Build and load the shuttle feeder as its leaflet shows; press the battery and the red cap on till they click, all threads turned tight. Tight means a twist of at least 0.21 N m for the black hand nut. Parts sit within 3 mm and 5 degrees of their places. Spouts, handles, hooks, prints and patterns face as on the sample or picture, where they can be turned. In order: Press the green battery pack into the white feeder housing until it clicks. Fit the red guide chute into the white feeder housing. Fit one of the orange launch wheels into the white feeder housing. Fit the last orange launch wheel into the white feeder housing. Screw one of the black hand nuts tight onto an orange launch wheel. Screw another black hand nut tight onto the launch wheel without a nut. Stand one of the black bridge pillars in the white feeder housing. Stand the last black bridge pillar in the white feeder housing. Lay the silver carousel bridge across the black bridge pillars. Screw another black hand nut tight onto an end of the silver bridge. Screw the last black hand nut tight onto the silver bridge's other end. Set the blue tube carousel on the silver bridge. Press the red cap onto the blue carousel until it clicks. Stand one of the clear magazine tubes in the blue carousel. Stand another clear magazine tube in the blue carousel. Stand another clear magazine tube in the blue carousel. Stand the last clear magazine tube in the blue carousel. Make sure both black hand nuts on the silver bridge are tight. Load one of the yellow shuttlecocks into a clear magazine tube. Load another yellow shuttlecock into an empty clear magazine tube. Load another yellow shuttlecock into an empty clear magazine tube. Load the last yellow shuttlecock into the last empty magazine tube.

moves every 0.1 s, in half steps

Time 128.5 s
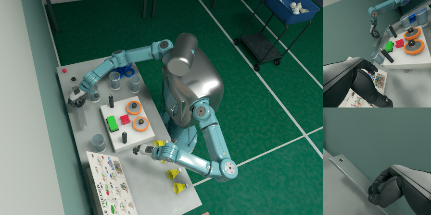C559 R412801426500600500408499461028t516526624i521568625m503569625e465772500 L514783346500600500594500465085t515503625i521403626m504404625e605749321

R589436470e497490492
R591440469e498488484
R593444469e498488477
R597448467499498498500
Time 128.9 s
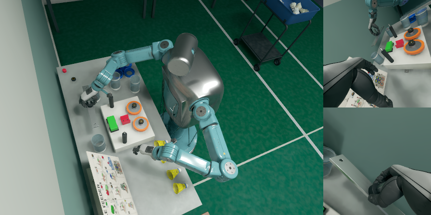C559 R432788420500600500408499461028t516526624i521568625m503569625e464770497 L514783346500600500594500465085t515503625i521403626m504404625e605749321

R599450467
R599452467502498499500e498476458
R600458466e493452462
R600462466e492438465
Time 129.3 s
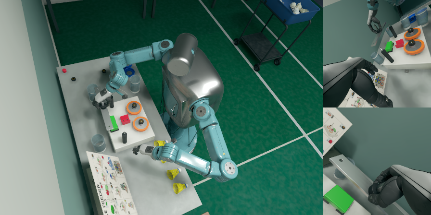C559 R450780414499600500409499460028t516526624i521568625m503569625e464765489 L514783346500600500594500465085t515503625i521403626m504404625e605749321

R600468466499498498500e495432462
R585482471e499442467
R561498480e502460476
R536506489e502478487
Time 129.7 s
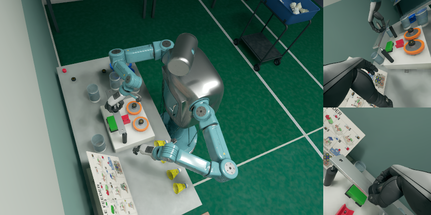C559 R469777408500600500409500459028t516526624i521568625m503569625e464753482 L514783346500600500594500465085t515503625i521403626m504404625e605749321

Re501490496
hold
hold
R500498500
R500500500501500502500
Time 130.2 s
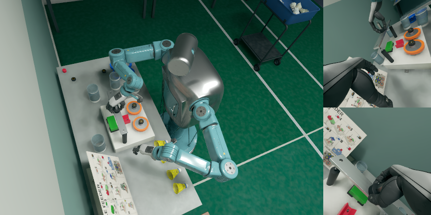C559 R470777408500600500409500459028t516526624i521568625m503569625e464752482 L514783346500600500594500465085t515503625i521403626m504404625e605749321

R502504499501498504500e499492503
R504508501501496504500e498486505
R503508501503496503500e498486505
R500508500e498488505
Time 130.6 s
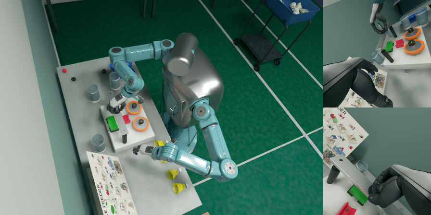C559 R470779408497600501410498457028t516526624i521568625m503569625e463750482 L514783346500600500594500465085t515503625i521403626m504404625e605749321

R500508500e498488505
R501508502t502528490m501489496e498488505
R500508500e498488505
R500508500e499488503
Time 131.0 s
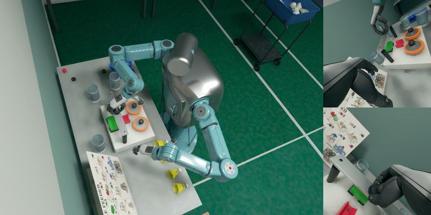C559 R470782408497600502410498457028t515526624i521568625m503569625e463747483 L514783346500600500594500465085t515503625i521403626m504404625e605749321

R500510500e499490504
R500508500e499490504
R502508499e499488503
R500508500e499492503
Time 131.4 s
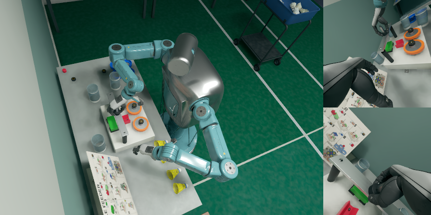C559 R470784408497600501410498457028t515526624i521568625m503569625e463745484 L514783346500600500594500465085t515503625i521403626m504404625e605749321

R500508500e499500503
R500508500e500504500
R500510500e500506500
R500510500e500504500
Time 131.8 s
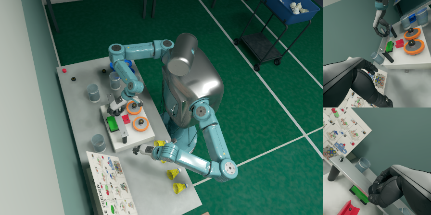C559 R470787408498600502410498457028t515526624i521568625m503569625e463746484 L514783346500600500594500465085t515503625i521403626m504404625e605749321

R501508502
R501506502
R500504500
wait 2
Rt501522493i499486496m501492497
R500502500t500508498i500495499m500497499
R500500500t500499500i500501500m500501500
